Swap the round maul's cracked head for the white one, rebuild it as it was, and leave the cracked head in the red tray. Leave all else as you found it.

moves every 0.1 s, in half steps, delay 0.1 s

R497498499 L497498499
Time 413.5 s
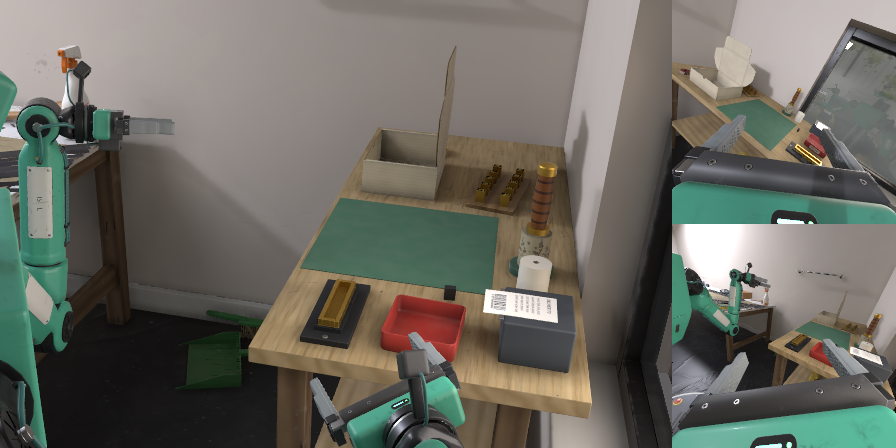C525 R509633437469507595589467531110e480701349 L430617590598506521522474406110e371704563

R499496498 L497496499
R499490498e501490502 L497488499e500490500
R499480498e498480501 L499478498e501480497
R497470499e498470501 L499470498e501472497
R497462499e500464500 L497462499e499464498
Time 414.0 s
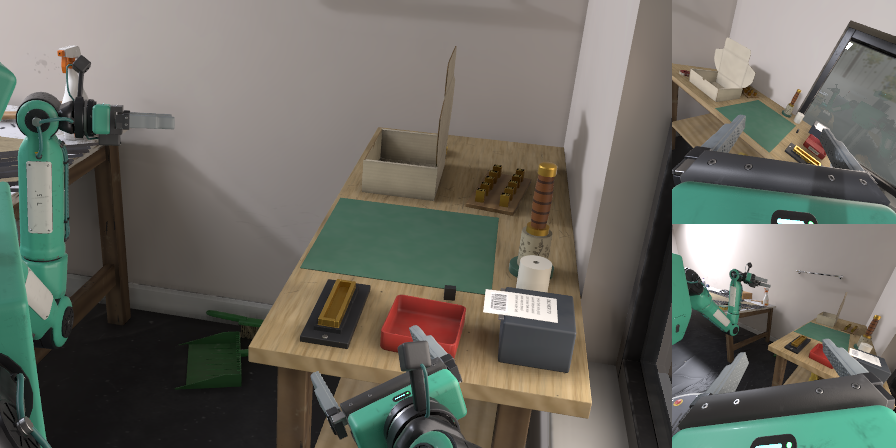C525 R509629437470507595589467531110e480697349 L431613590598506521522474406110e371700563

R497452499e503456501 L497454499e499456503
R499444498e507450502 L497444499e501448508
R499444498e507450502 L499444498e501448508
R499452498e503454501 L499450498e501454502
R497454499e500456500 L497454497e500456500
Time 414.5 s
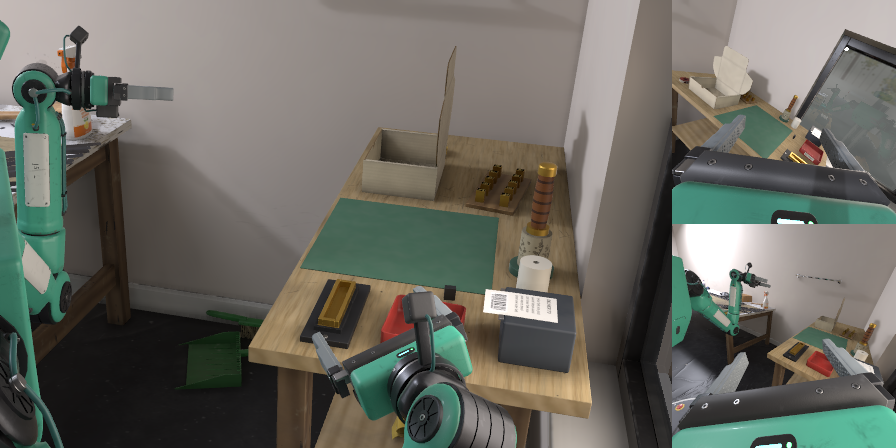C525 R509616437469507595589467531110e481685349 L431600590598506521522474406110e371687564

R497454499e500456500 L497454497e500456500
R497452499e503456501 L497452499e500456500
R497456499e498458501 L499456498e501458497
R499456498e498458501 L499456498e501458497
R499454498e501456502 L497454499e500458500
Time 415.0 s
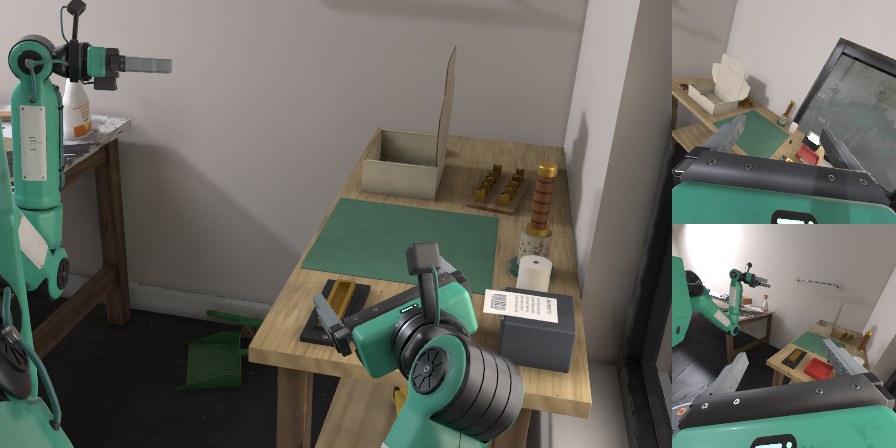C525 R509604437470507595589467531110e481673349 L431588590598506521522474406110e371675564

R499456498e501458502 L497456499e499458498
R497456499e500458500 L497456499e500458500
R497458499e500460500 L499458498e501460497
R497456499e500458500 L499456498e502458499
R497456499e501458502 L497454497e500458500
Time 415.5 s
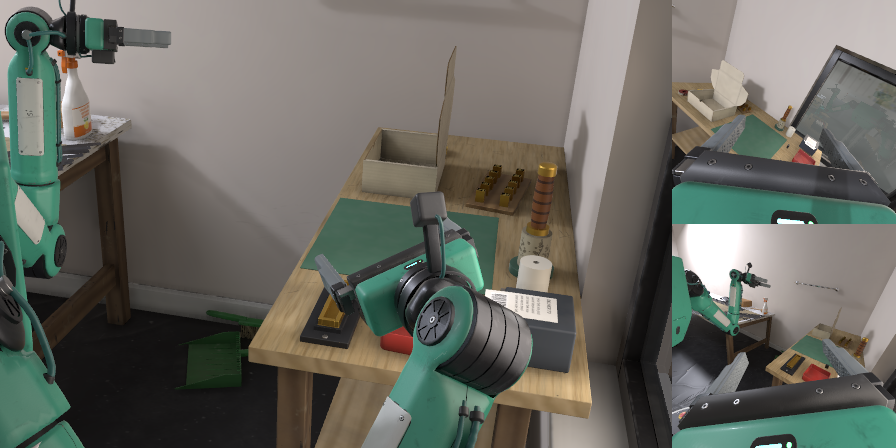C525 R509593437470507595589467531110e481662349 L431577590598506521522474406110e371664564

R499456496e501458502 L497454497e500458500
R499456496e500458500 L497456499e501458497
R497456499e500456500 L499456498e501458497
R497456499e500456500 L497456499e499458498
R497456499e501458502 L497456499e500458500
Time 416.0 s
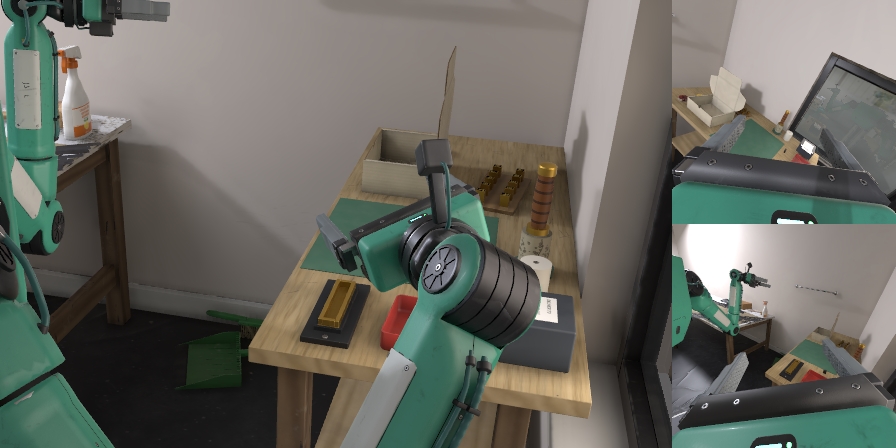C525 R509581437469507595589467531110e481650349 L431565590598506521522474406110e371653564

R499458498e501458502 L497456499e502460499
R499458498e501458502 L499456498e502460499
R499460498e498460501 L499460496e500462494
R497468497e492464501 L497468497e500470487
R497480497e494476500 L497480499e501480489
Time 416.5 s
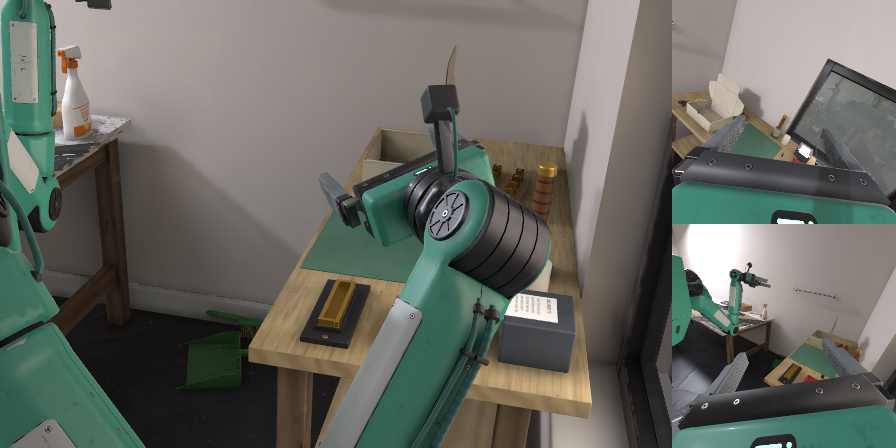C525 R509571437469507595589467531110e480640349 L431555590598506521522474406110e371642563

R497490499 L497488499e501490497
hold
hold
hold
R497496497
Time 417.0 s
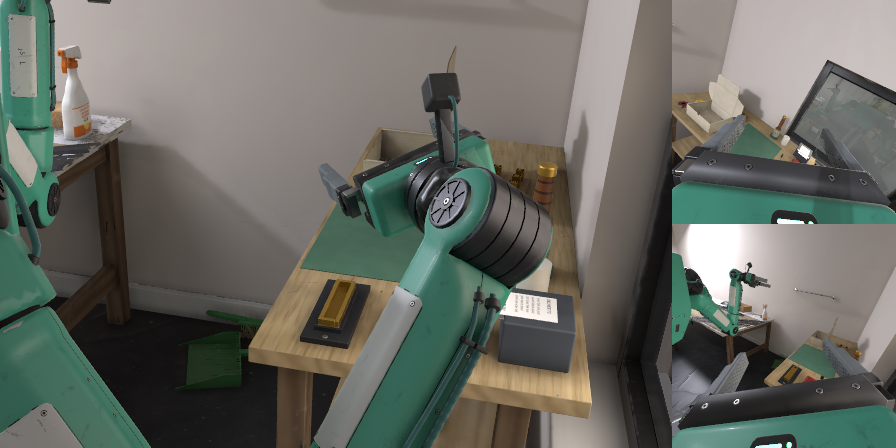C525 R509570437469507595589467531110e480639349 L431554590598506521522474406110e371641563

hold
L499498496
L504496494502502499500
L509492490506506498500
L518488483510508499500
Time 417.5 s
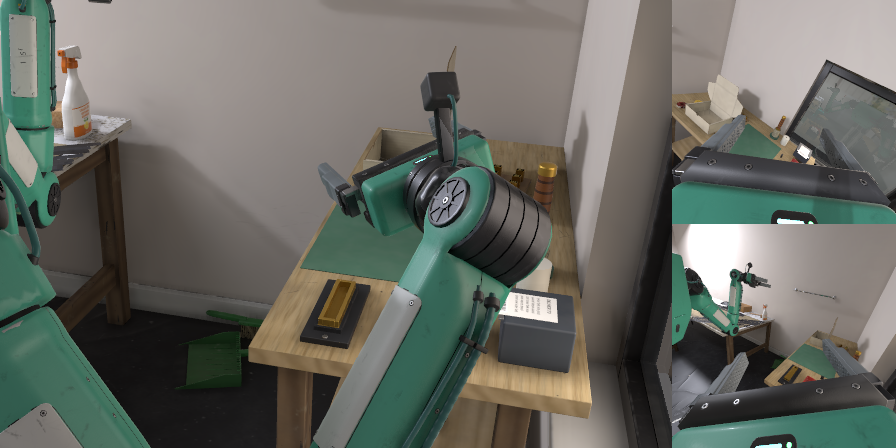C525 R509570437470507595589467531110e480639349 L432553589598506519520475405110e372641563

L526486476512510498500e500494506
L532484470516514497500e501492508
L536482464518518496500e503492509
L543480458520520495500e506490511
L548478450523524494500e508488510
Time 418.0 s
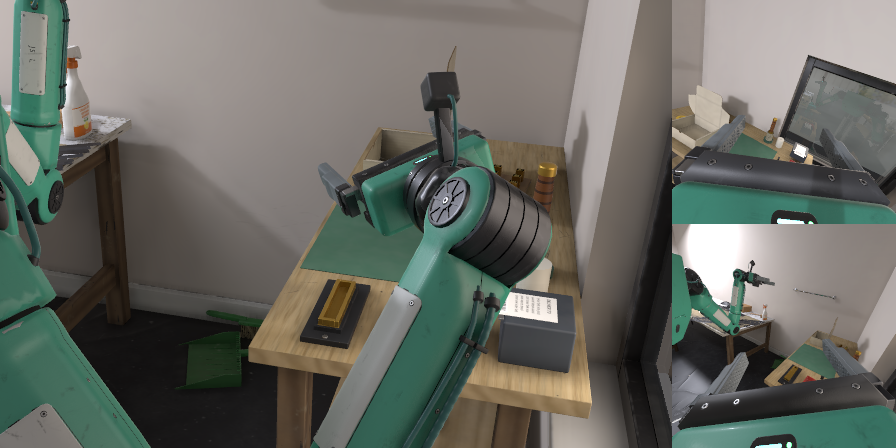C525 R509570437470507595589467531110e480639349 L441550581600501507507489401110e372639565

L552476442525526492500e508488512
L553478433527528491500e509486514
L555480426526528489500e509486514
L556482422527530487500e509484514
L556484416526532485500e510484516
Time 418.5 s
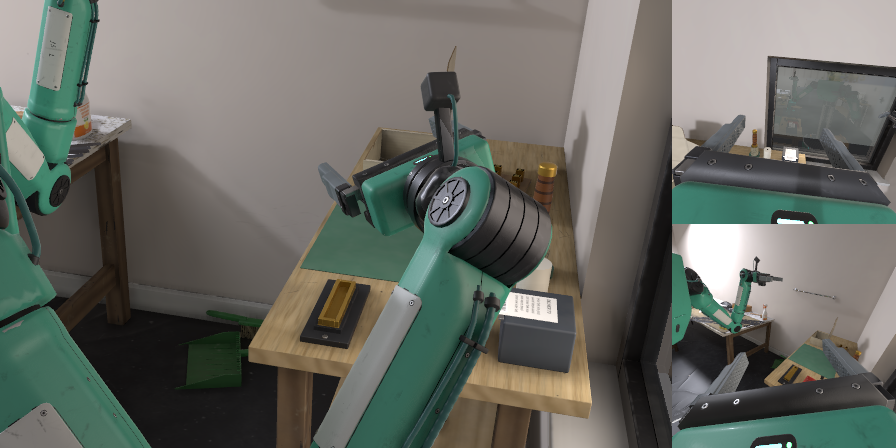C525 R509570437470507595589467531110e480639349 L457544564598494481482514403110e374635569

L554488410526534485500e510482518
L551492407524534483500e510480518
L547496404521532480500e508480516
L545504402518530479500e507482515
L541508404516530480500e508480516
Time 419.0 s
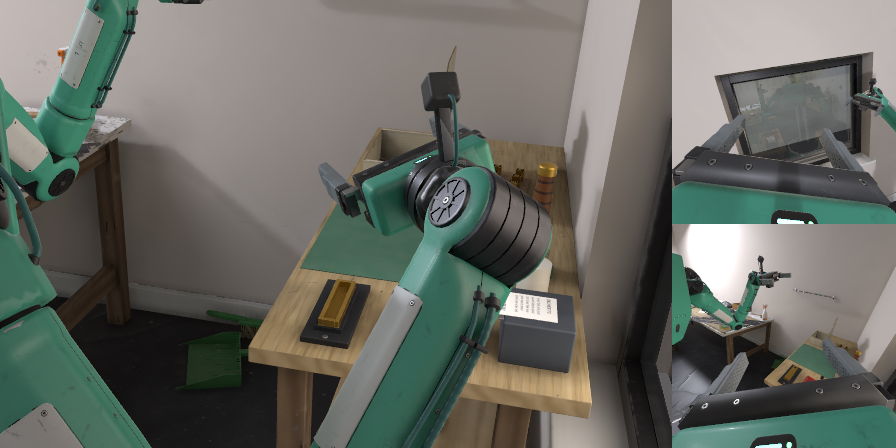C525 R509570437470507595589467531110e480639349 L471543540587487452460538417110e376630574

L540514406513528481500e508476518
L537522411509524482500e506476519
L537530418507520483500e505476520
L535538423502516482500e505476515
L536542431499512485500e504476518
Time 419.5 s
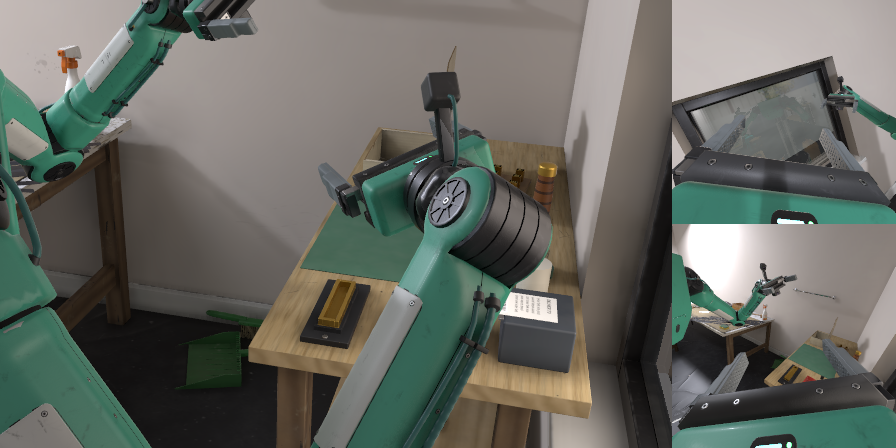C525 R509570437470507595589467531110e480639349 L482550517573478435452552429110e377623579

L536544439492510490500e510476516
L538534451482506496500e518474515
L547516465466504505500e532472514
L559498482449502517500e549468513
L571486499440500529500
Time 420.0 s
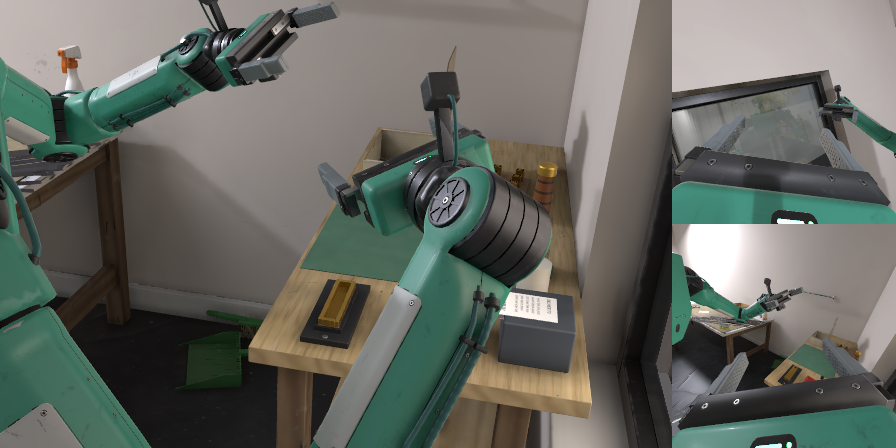C525 R509570437470507595589467531110e480639349 L495556506569463438448534422110e384616583

L579484509438498536500
L583490514438496542500e566456509
L586504517442494547500e565454505
L586520517447490550500
L583534514452488552500
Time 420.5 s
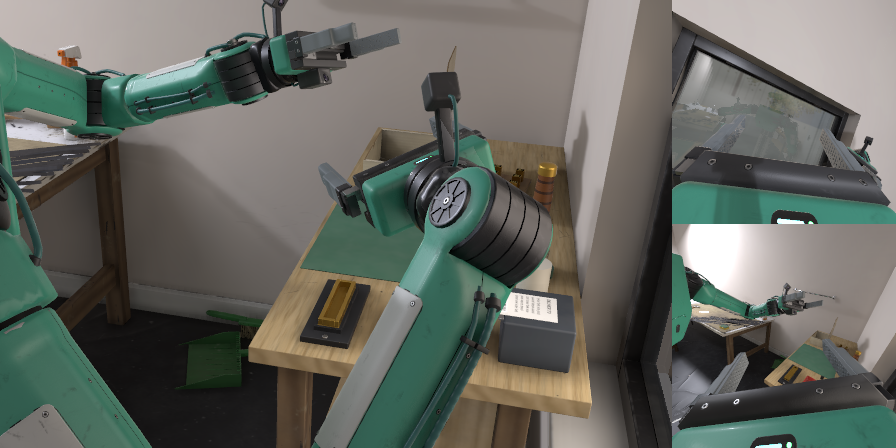C525 R509570437470507595589467531110e480638349 L518557509586465462451469418110e400605585

L576550512458486557500
L568562513463482559500
L557574512469480559500
L542582513476480559500
L529584516482478559500e543436496
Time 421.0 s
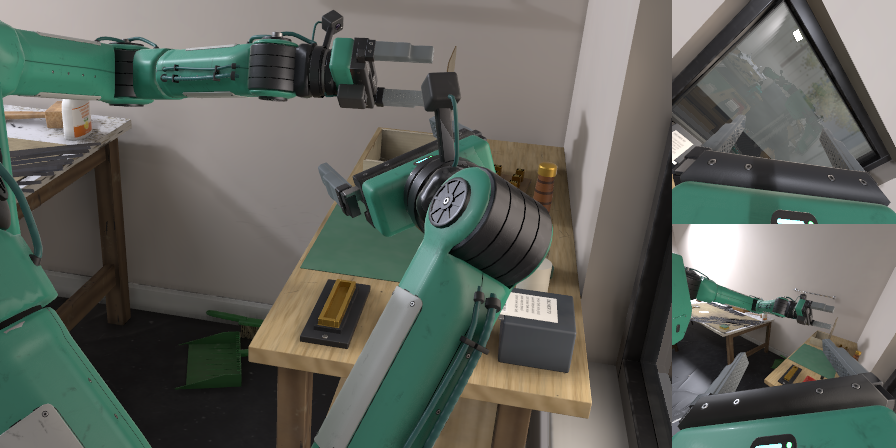C525 R509570437470507595589467531110e480639349 L535575512598505482491429430110e414591585

L515584518486476560500e539428497
L501578521490476558500e533430497
L487574523493476555500e530436494
L478568529497476552500e525438494
L470560531500476549500e526440489
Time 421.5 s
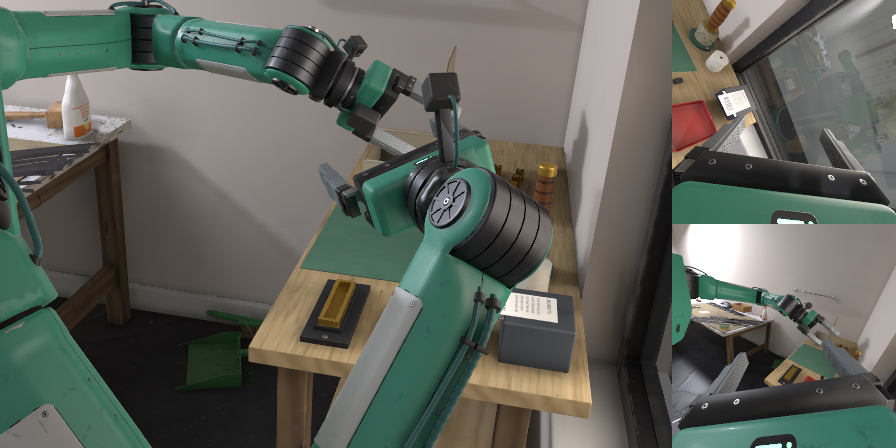C525 R509570437470507595589467531110e480639349 L535596519585552501542431441110e422573584

L464552531503476546500e522442490
Re501500504 L457544529502476544500e520448489
L455534530503478541500e514452491
L455524530504480537500e513454489
L455518528505482534500e511460490
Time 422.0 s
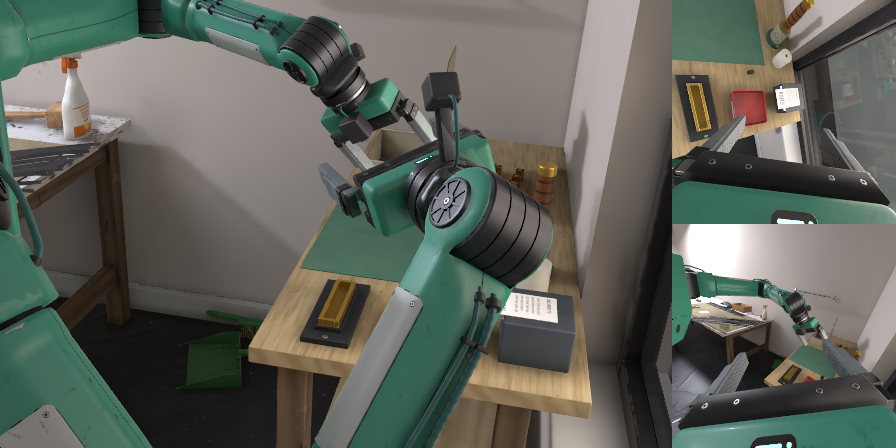C525 R509570437470507595589467531110e480639349 L525607527558579518575455452110e425560582

L458512525504484530500e509464490
L461508522505484526500e509470490
L466504518505486521500e509474490
L471502514504490518500e504478494
L477500512503492514500e504484494
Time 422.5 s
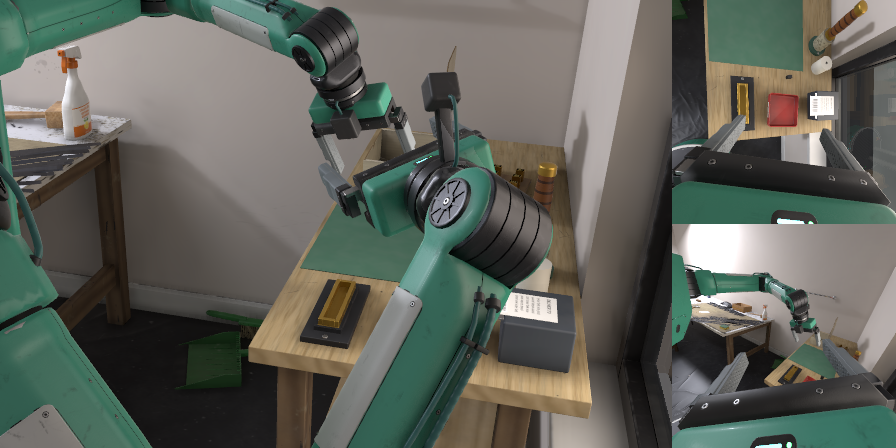C525 R509570437470507595589467531110e480639349 L516610532536589527589475461110e426552580

L482498508501494510500e501488497
L487498505500496506500
hold
hold
L498498501
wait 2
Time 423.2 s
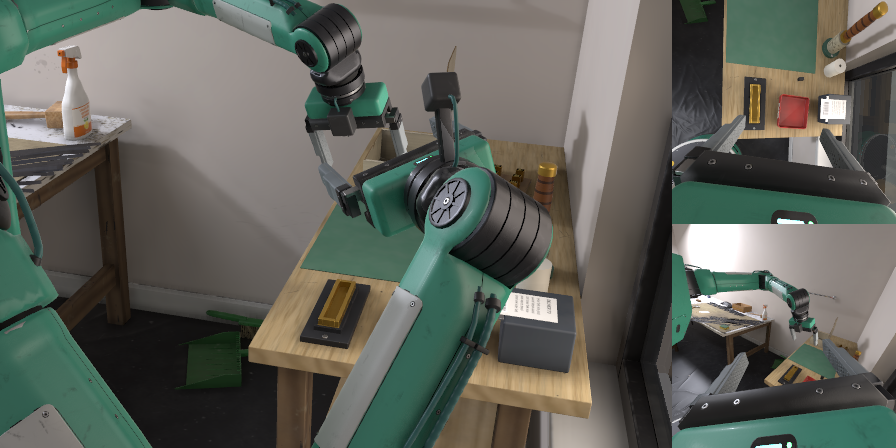C525 R509570437470507595589467531110e480639349 L514610534531591528591480464110e426550580

hold
hold
L496496499
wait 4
B501504498
B502509495
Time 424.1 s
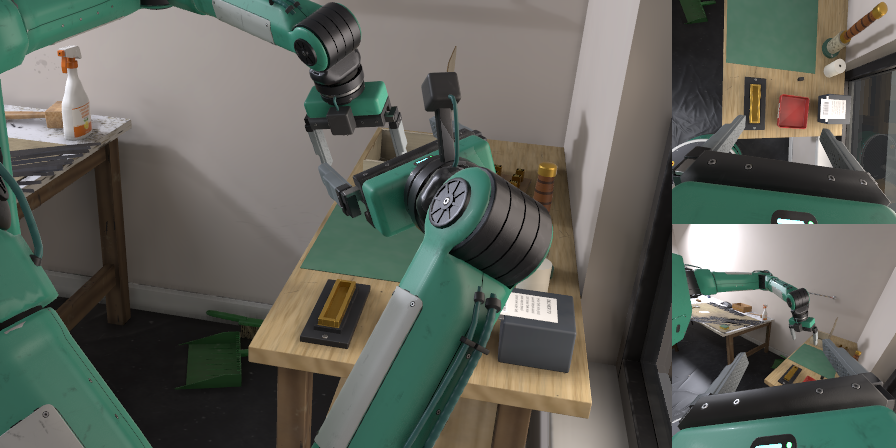C525 R509570437470507595589467531110e480639349 L514609534531591528591480464110e426550580

B503515492
B503521489
B505527485
B506532482
B507537480
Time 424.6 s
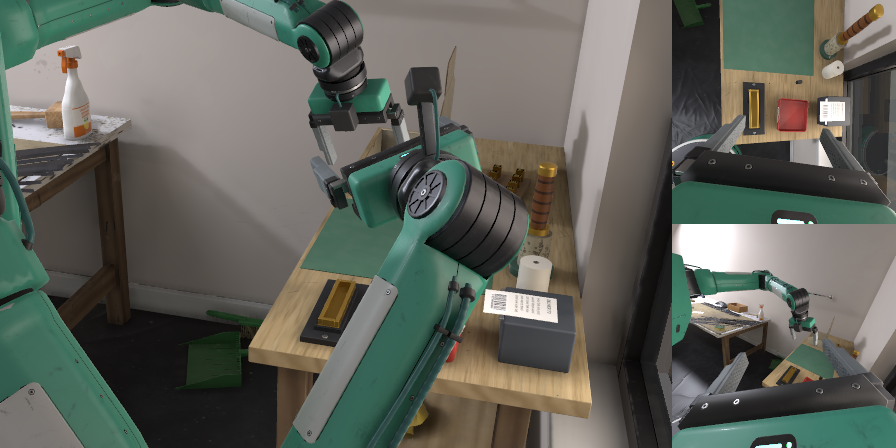C525 R507570443474507596590467527110e473639357 L516609539532591527589480460110e431550590

B508542477
B509547474
B510551472
B511555470
B512559467
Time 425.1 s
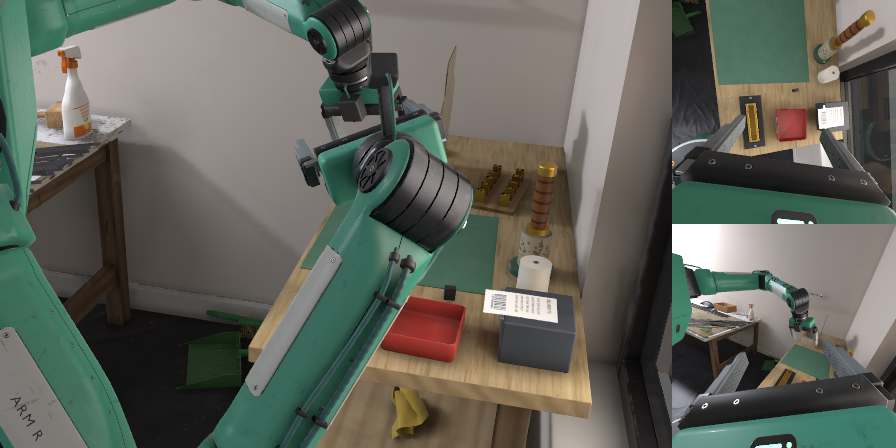C525 R503570454482507598592467519110e464639369 L520609550534591524586480452110e438550605

B513563465
B514565464
B514568463
B515570462
B515573460
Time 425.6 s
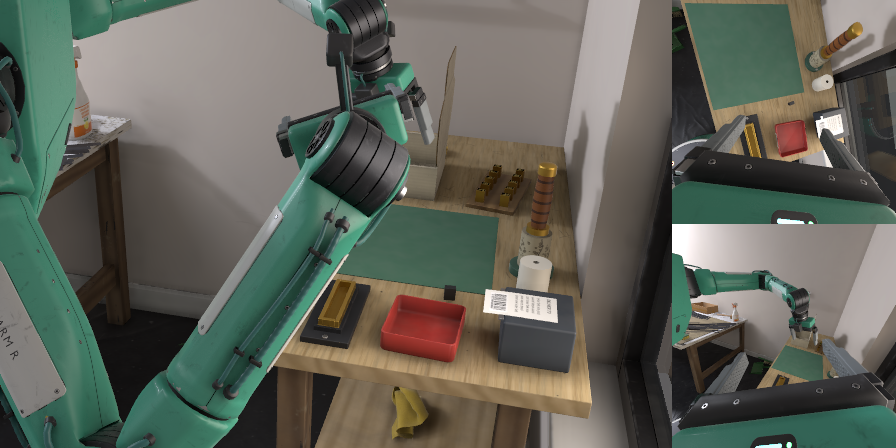C525 R499570474497507600594467505110e447639398 L530609566537591519578480440110e459550635

B516574459
B516574459
B516574459
B515575459
B515575459
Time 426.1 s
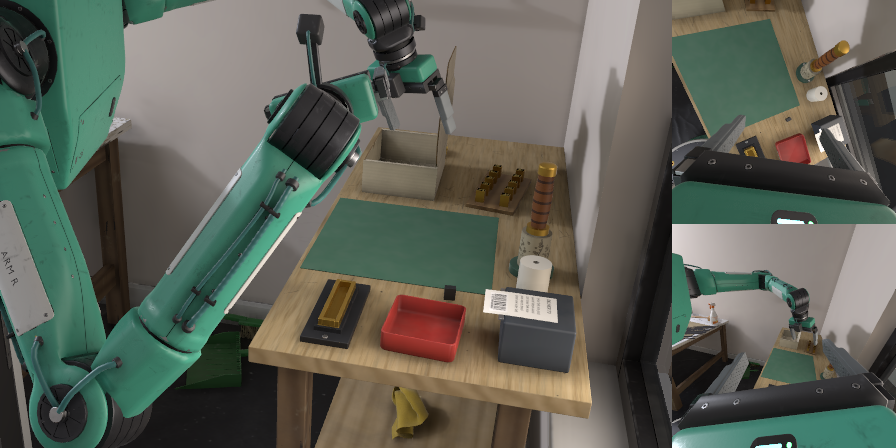C525 R498570496512507599594467491110e435639428 L542609582540591513568480429110e482550660

L496498501 B515573460
B515571461
B515570461
B515568462
B514564465
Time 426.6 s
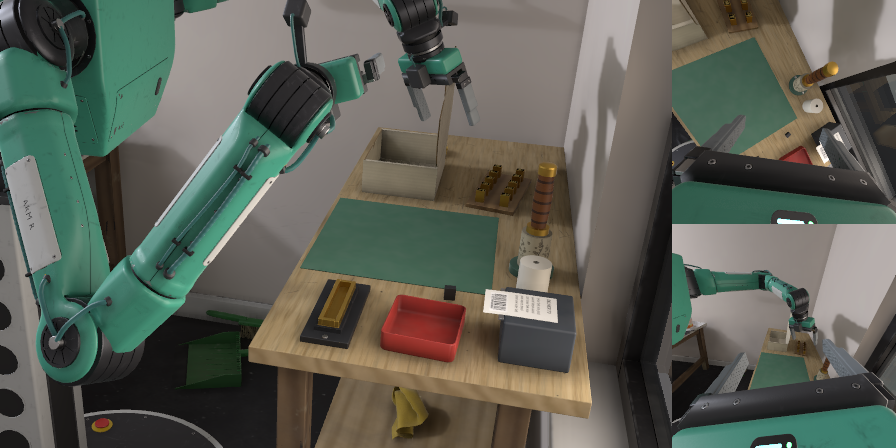C525 R500570516526507596592467477110e428639458 L556609595541591507557480420110e508550681

B512561467
B511558468
B511555470
B510550473
B509545475
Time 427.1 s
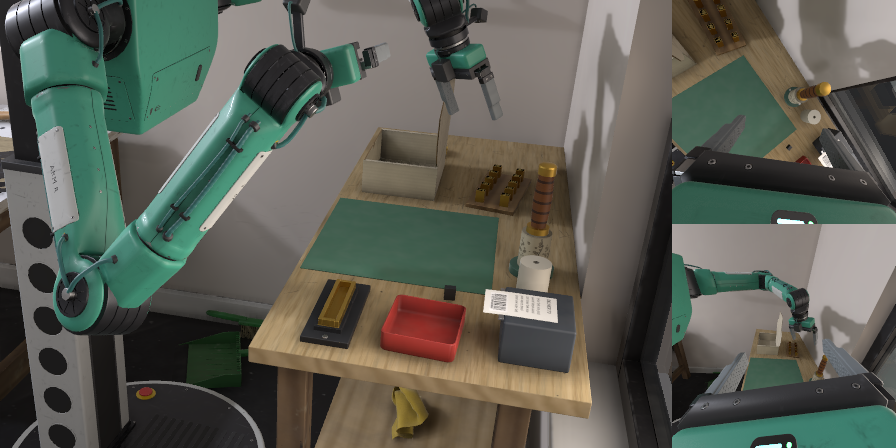C525 R504570532537507593588467467110e425639483 L569609604542591502547480414110e531550695

B508540477
B507535480
B506530484
B505525487
B503519490
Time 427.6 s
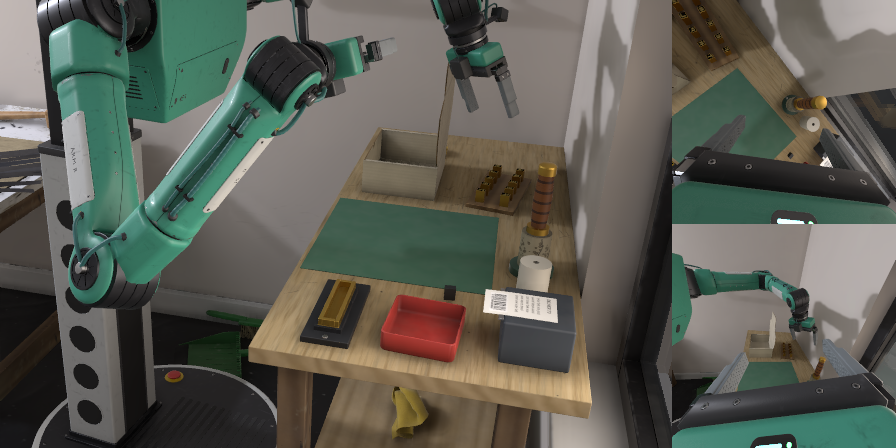C525 R507570541543507590586467461110e425639497 L577609609542591499541480411110e545550702

B502513493
B501507496
hold
hold
hold
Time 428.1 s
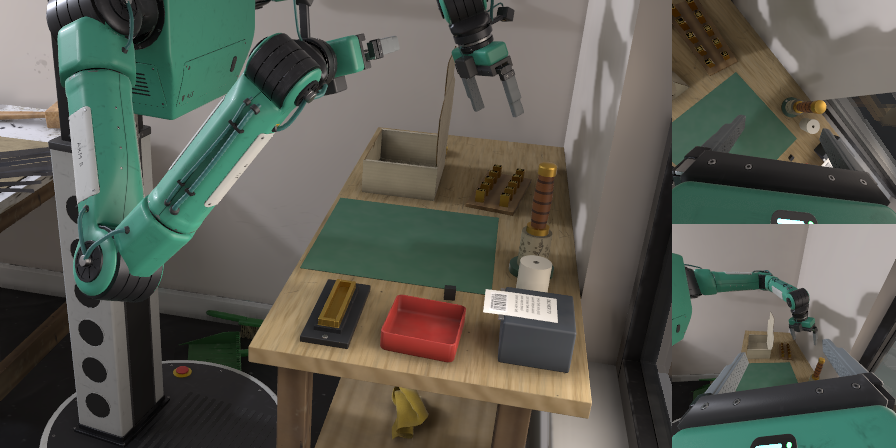C525 R508570543545507589585467460110e425639500 L578609609542591499540480411110e548550703

hold
hold
hold
hold
R499500503497500497500
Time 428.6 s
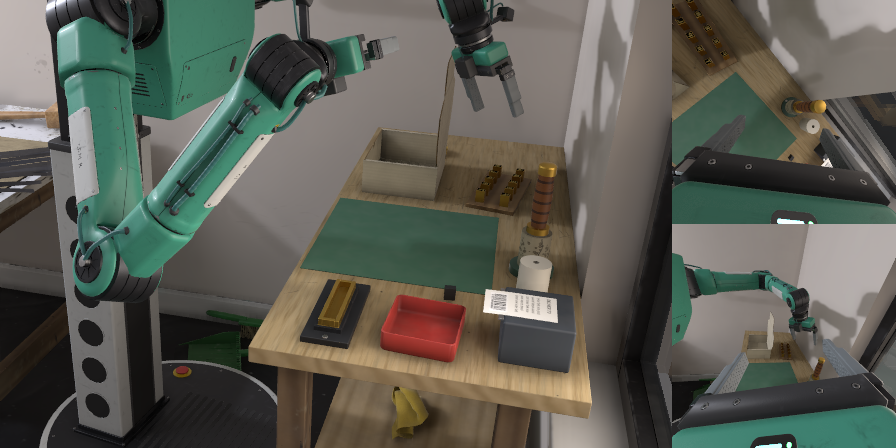C525 R508570543544507589585467460110e425639500 L578609609542591499540480411110e548550703

R502502506494500494500
R503504509490498491500
R506506511487498486500
R506510513483498482500e506496498
R510512516482496479500e504494494
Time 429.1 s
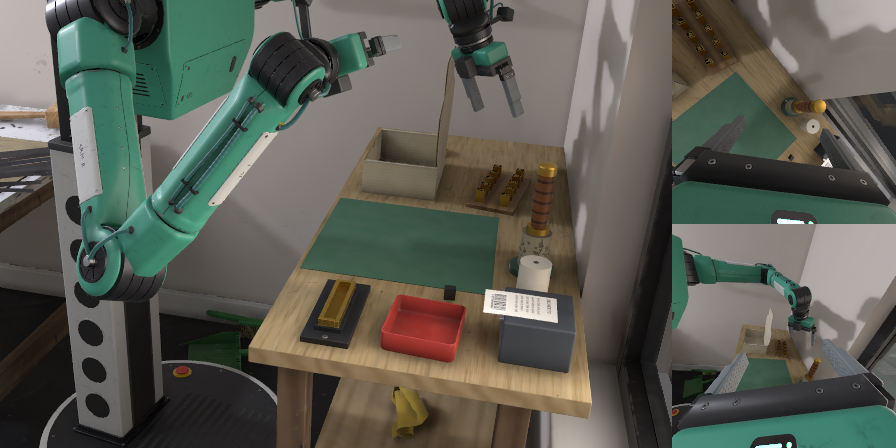C525 R509572545544511589582454465110e427638500 L578609609542591499540480411110e548550703

R510514518479496475500
R512516517474496473500
R513518521471494470500e514492497
R514518523469492466500e513490494
R514522523466490463500e515490495
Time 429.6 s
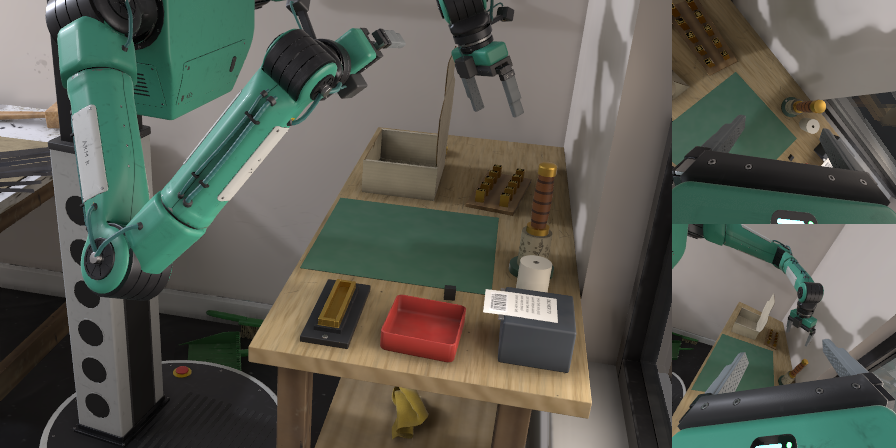C525 R513577549544520588567428483110e429637500 L578609609542591499540480411110e548550703

R514524523464488462500e518490496
R517526524461486458500e520488497
R517528526457484455500e520488495
R517528526457480453500e520488495
R517530526454478452500e520488495
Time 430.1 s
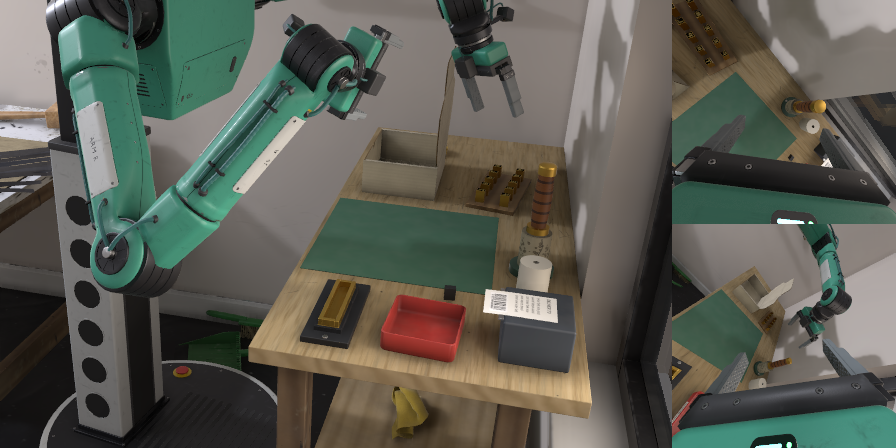C525 R518584556542534584533408521110e433634498 L578609609542591499540480411110e548550703

R517532524452476451500e520488497
R515534525452472451500e520488495
R515534525449470450500e520486495
R516536522448466448500e520486495
R513536521447462448500
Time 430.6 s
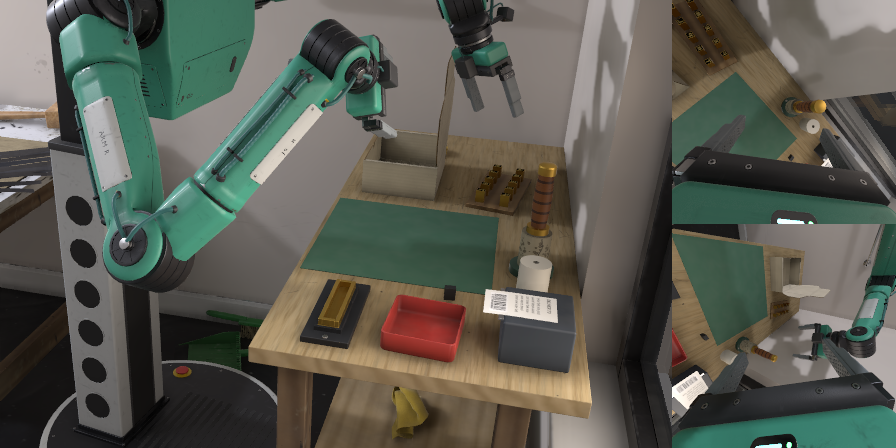C525 R523593562541551576481424562110e438631497 L578609609542591499540480411110e548550703

R513536519447460448500
R513534519445458449500
R512534517445454451500
R511534513444452454500
R512536511444450454500e520486497
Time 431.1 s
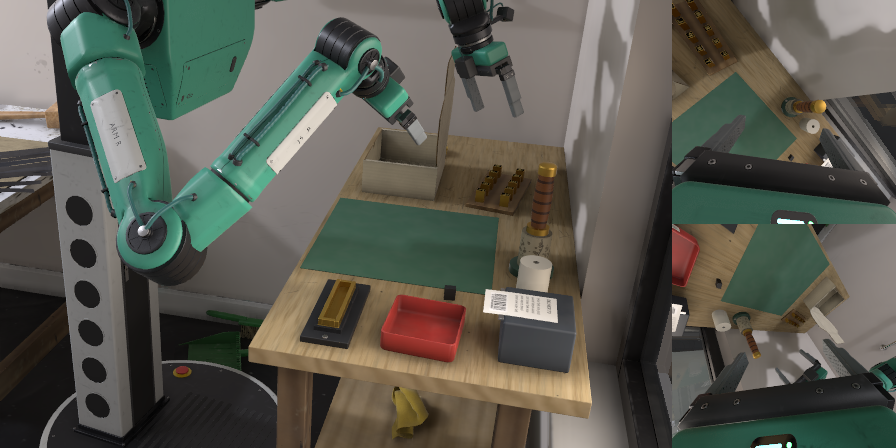C525 R527603566540567562429480568110e443626496 L578609609542591499540480411110e548550703

R510534509445448455500e519488500
R510532509445446457500e519486500
R509532508444444460500e518484498
R508530504445444464500e518484498
R507528502446444466500e516484497
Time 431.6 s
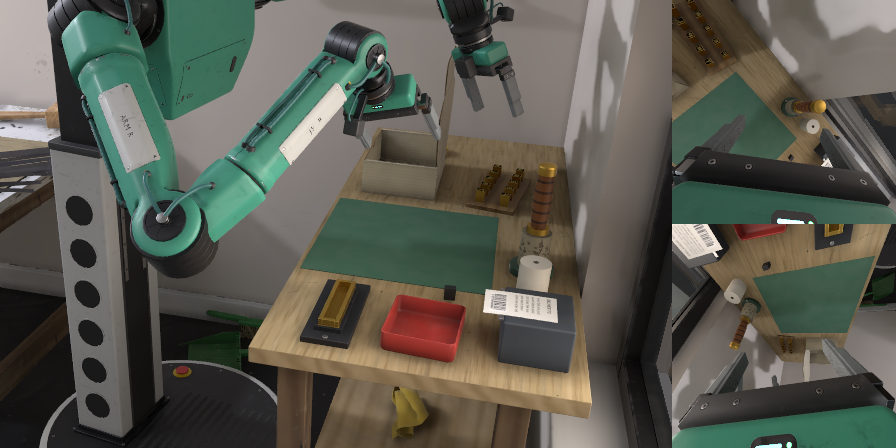C525 R530613568541579546409536520110e447623495 L578609609542591499540480411110e548550703

R507526502447444469500e518482496
R506524500448444471500e516484497
R506522498449446475500e516484497
R505522496452448476500e512486498
R505520496453448480500e512486498
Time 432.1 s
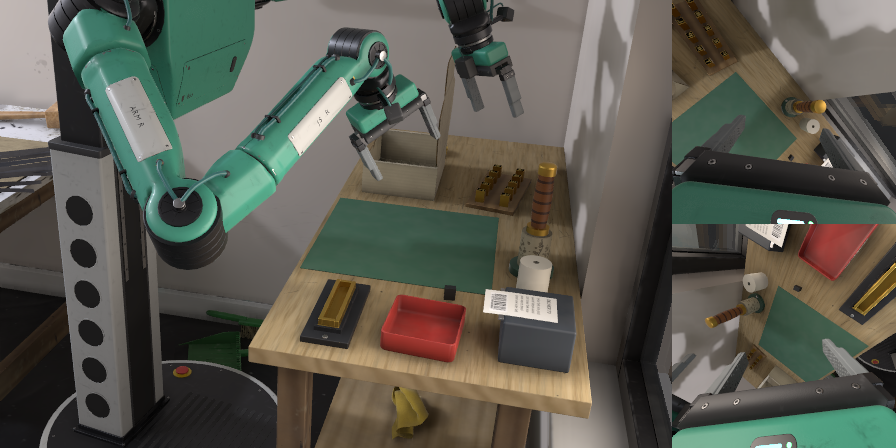C525 R532619568544585528427552455110e451618494 L578609609542591499540480411110e548550703

R505518496454450484500e514486497
R505516496457452485500e512488498
R504514494459456486500e510490499
R502512493463458489500e508490497
R502510495465462491500e508490497
